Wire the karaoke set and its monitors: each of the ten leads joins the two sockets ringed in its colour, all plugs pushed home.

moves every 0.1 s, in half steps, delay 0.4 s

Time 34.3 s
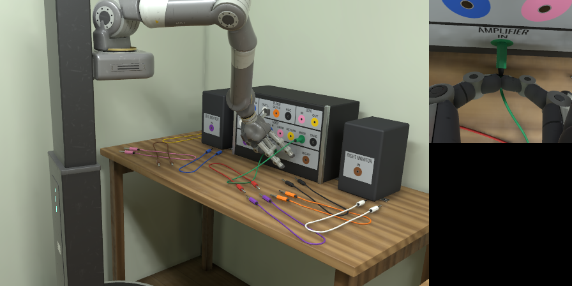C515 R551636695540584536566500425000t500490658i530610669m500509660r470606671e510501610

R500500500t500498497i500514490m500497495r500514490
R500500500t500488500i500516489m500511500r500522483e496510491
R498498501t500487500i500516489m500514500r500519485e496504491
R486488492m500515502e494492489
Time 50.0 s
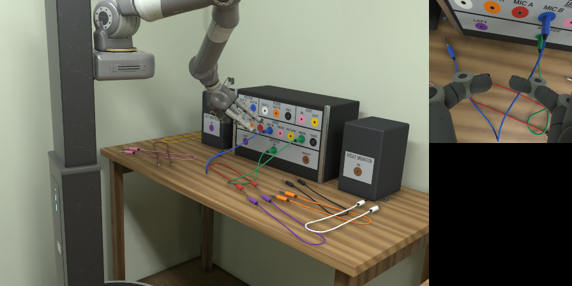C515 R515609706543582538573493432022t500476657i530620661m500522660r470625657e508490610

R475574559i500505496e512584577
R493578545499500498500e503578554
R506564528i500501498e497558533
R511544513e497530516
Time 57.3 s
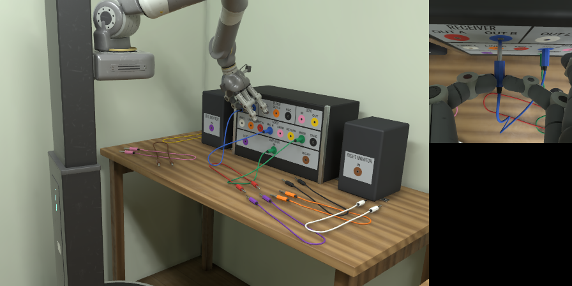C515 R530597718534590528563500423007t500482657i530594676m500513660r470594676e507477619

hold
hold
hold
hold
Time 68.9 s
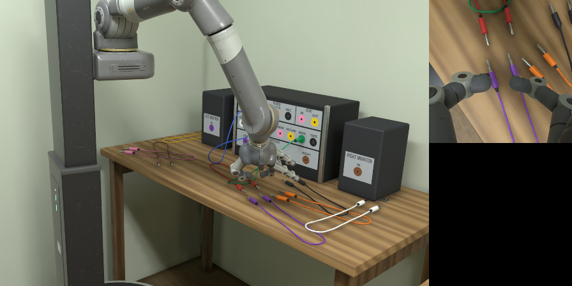C515 R535631605503581558599488511023t500476658i530624657m500522660r470625657e481493570

R501500502498500501500
R501498502
R499502503
R497516516
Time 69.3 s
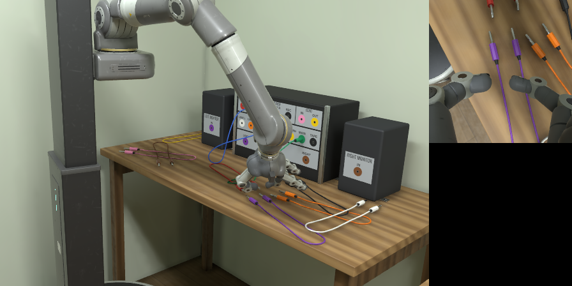C515 R537634595500581559598488518023t500476658i530624657m500522660r470625657e481498570

R495530532
R493542543500498500500
R492550548
R490550542
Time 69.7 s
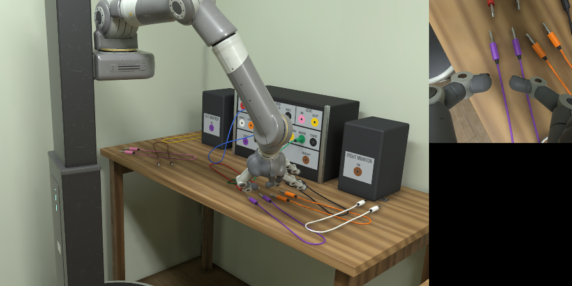C515 R537634596499581558598488518023t500476658i530624657m500522660r470625657e482498570

R492546531
R496538517
R498528507
R503514501
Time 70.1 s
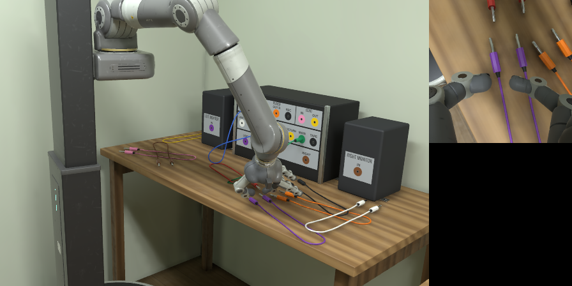C515 R536643604499581558598488519023t500476658i530624657m500522660r470625657e484503572

R500506500
hold
hold
Rt500504501m500495500
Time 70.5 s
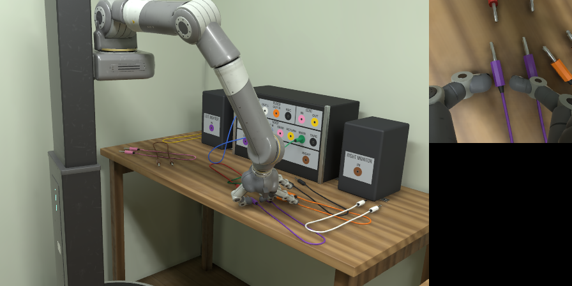C515 R535651608499581558598488519023t500476657i530624657m500522660r470625657e486510573

hold
Rm500495500
Rt500503501m500495500
Rm500495500
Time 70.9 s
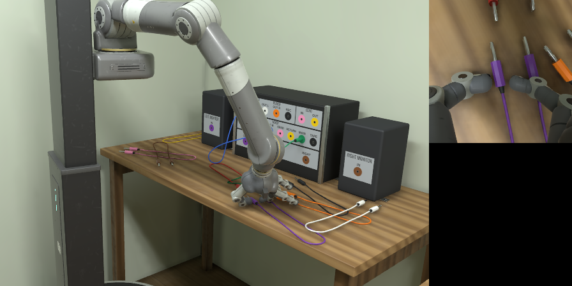C515 R535651608498581558598489519022t500477657i530624657m500522660r470625657e486510573

Rt500502501m500499500
Rt500501499i500499501m500495497r500499501
Rt500509495i500494505m500483490r500494505
Rt500516490i500493506m500473481r500493506
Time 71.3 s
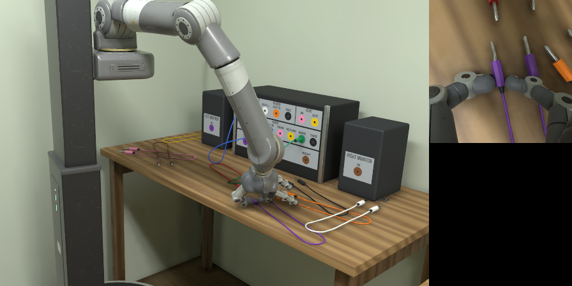C515 R535651608499582558598489519011t500481657i530624657m500515660r470625657e486510573

Rt500517490i500492506m500473481r500492506
Rt500520489i500492506m500471481r500492506
Rt500520488i500492506r500492506
R500504500500498500500i500492505m500471480r500492506
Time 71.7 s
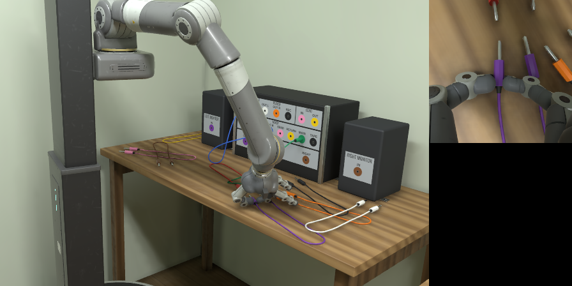C515 R535651608499582558598488519008t500481657i530620661m500513658r470621660e486510573

Rt500520487i500492505r500492506
R501506502i500492505
R500492504i500492505r500492505
R499468509501500502500i500492504r500492505
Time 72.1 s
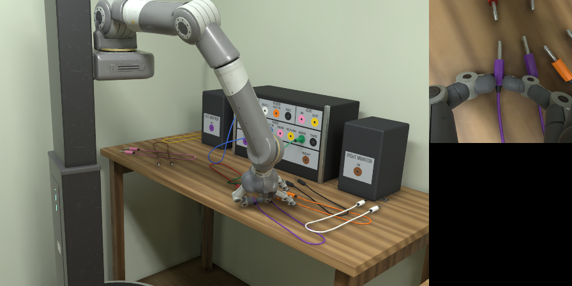C515 R535651608499582558597488519007t500482657i530611667m500512660r470617663e486510572

R496442523499502503500i500494503m500470478r500492505
R490422542494504500500t500517489i500495502m500474482r500492505
R482420560492508501500t500514491i500493503m500479487r500492505
R474428572490510502500t500511494m500484491r500492505
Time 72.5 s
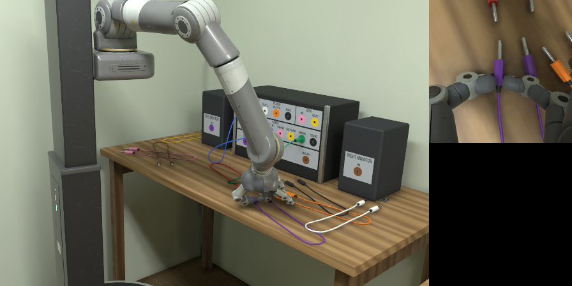C515 R535650609499582558597487519007t500482658i530601673m500512660r470611667e486509572

R469436578489510500500t500512492i500497501m500481489r500492504
R467442583489510500500t500514491m500478486r500495502
R466448585490510502500t500516489i500502499m500476483
R465454588491510504500t500518488m500473481r500498501
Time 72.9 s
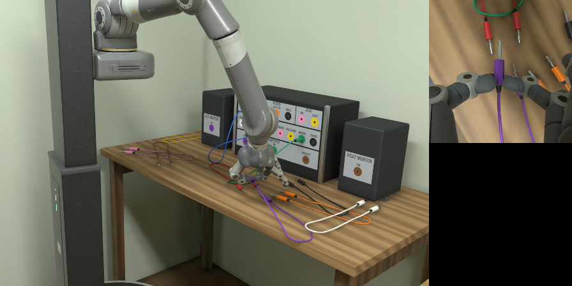C515 R532634619502584553598489515007t500482658i530594677m500512660r470602673e485491574

R463458589491512504500t500520486m500470478
R463460589490514502500r500499500
R463462591490514502500t500522486m500469478
R462462591491514504500
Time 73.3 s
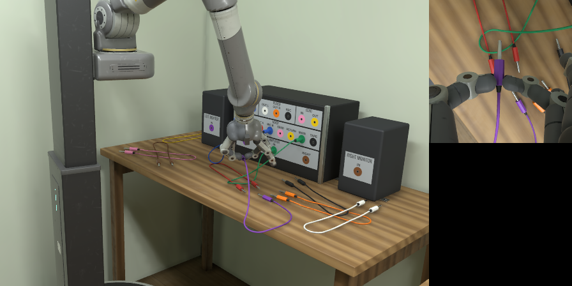C515 R524620640506589545599490506007t500482658i530593677m500512660r470596676e486468587

R462464591491516504500
R462466591493518503500
R462470593494520502500
R463474595495522504500
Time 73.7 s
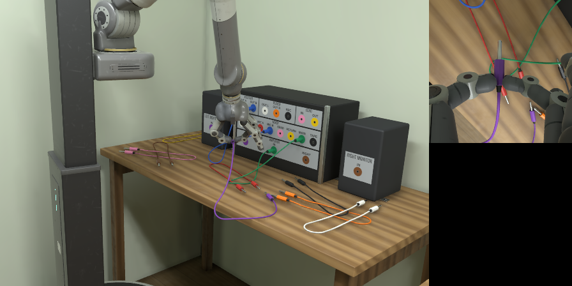C515 R516612657509592537600491497007t500483658i530594677m500513661r470594676e488459598

R467478596497526503500
R470486597500530504500e518502564
R478500589505530502500e532530535
R490514576508532499500e546558508
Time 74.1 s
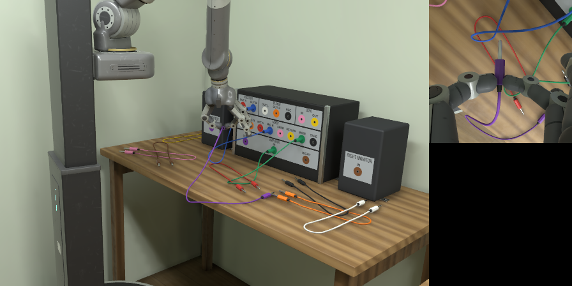C515 R507605680512595530598494480007t500483659i530594677m500513661r470594676e491448622

R504528562512532498500e556586483
R515542550518530496500e560610467
R526552540518530491500e558622466
R534560534519530489500e550622479
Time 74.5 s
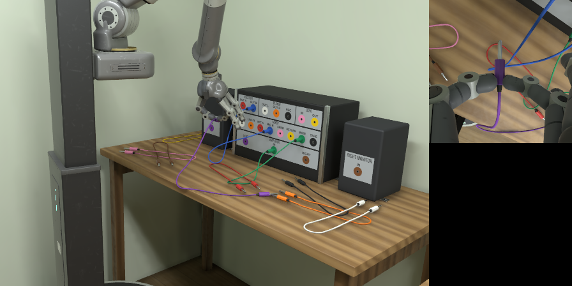C515 R502604698517595528591495460007t500483659i530594677m500513661r470594676e494450632

R545564534521528488500
R553568538518526487500
R553560538515522488500i500501500m500466475
R546542538509512490500
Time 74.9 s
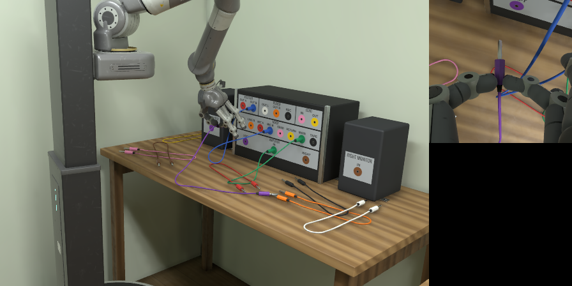C515 R507615710530589534577498436007t500483659i530594677m500513661r470594676e509478628

R535536532506506493500
R521540522503504497500
R511534511
R505516502t500520487i500498501m500470478r500498501
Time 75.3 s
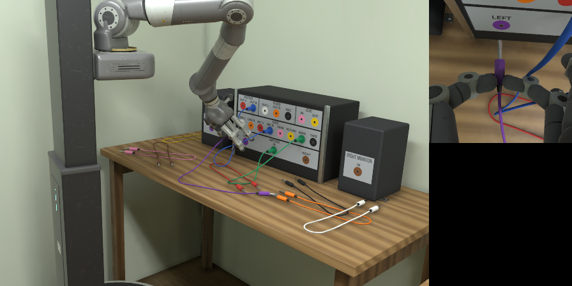C515 R517627718541583537566500425007t500483659i530595676m500513661r470594676e514498627

R500504500t500516490i500495502m500474483r500494503
Rt500513492i500494502m500479487r500493503
Rt500512493i500497501m500482489r500498501
Ri500501499r500502499
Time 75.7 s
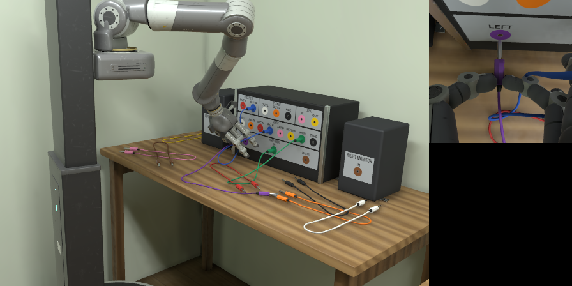C515 R522634722544582537565500424007t500483659i530594677m500513661r470594676e515508631

R503500501i500503499r500504498
R508500505500502500500
R512502508i500503499r500503499
R511502511e500510500
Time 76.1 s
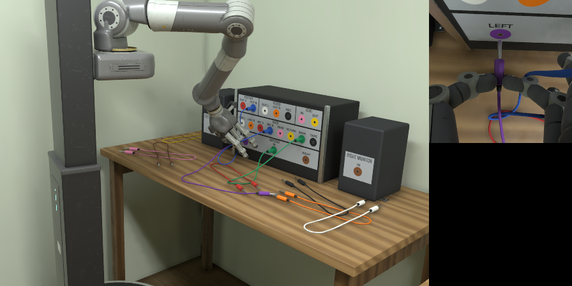C515 R522634722544582537565500424007t500483659i530590678m500512661r470589679e515508631

R507500508e499510498
Re500500500
hold
hold
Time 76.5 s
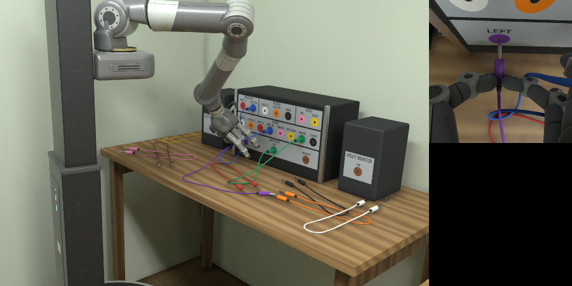C515 R524634724544582537564500423007t500483659i530593677m500512661r470594677e515509631

R506500504
R512498508
R512498510
R511498511
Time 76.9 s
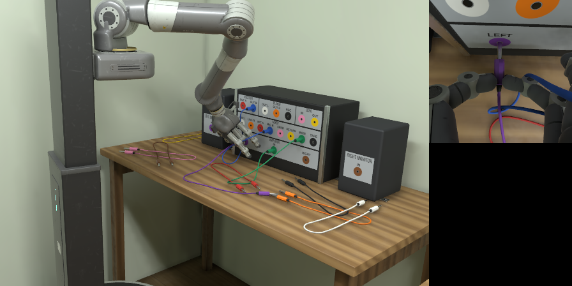C515 R524634724544582537564500423007t500483659i530594677m500512661r470594677e515509631

R510498509501500497500t500514492m500478487
Rt500516490m500475484
R505500502t500518489m500473481
Rt500520487m500470478
